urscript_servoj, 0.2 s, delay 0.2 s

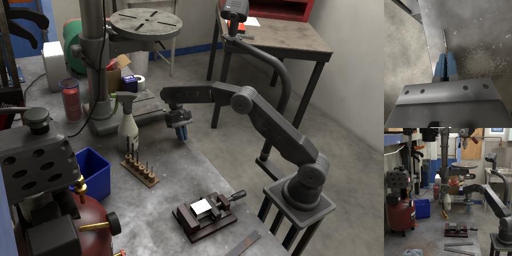R joints 62 57 57 15 95 24, 234 -436 30, 1 54 -84, 100 2 2, 4. Camera 778 350 839, -47 -63 -62, -85 52 11
servoj([1.0798, 0.9926, 1.0015, 0.2654, 1.6543, 0.4209])
rq_move(245)

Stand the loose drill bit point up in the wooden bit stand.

servoj([1.0580, 0.8448, 1.1446, 0.4752, 1.4928, -0.0157])
rq_move(255)
